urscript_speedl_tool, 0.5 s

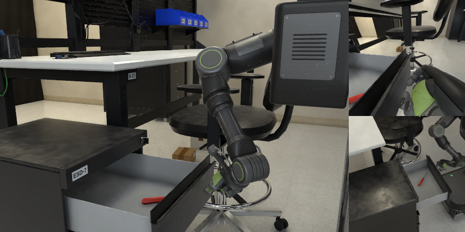R 96 411 841, -64 72 27, 45 6 89, 8, tips 18 34 97, 21 67 97, 6 50 71, -12 46 64, -26 44 58. Camera 975, 0 22 97, 100 1 0

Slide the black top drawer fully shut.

speedl(in_tool([0.028, 0.001, 0.029, 0.07, 0.13, 0.00]), a=5)
rq_move(229)
set_thumb([0.000, 0.000, 0.000])
set_index([0.000, 0.000, 0.000])
set_middle([0.000, 0.000, 0.000])
set_ring([0.000, 0.000, 0.000])
set_little([0.000, 0.000, 0.000])
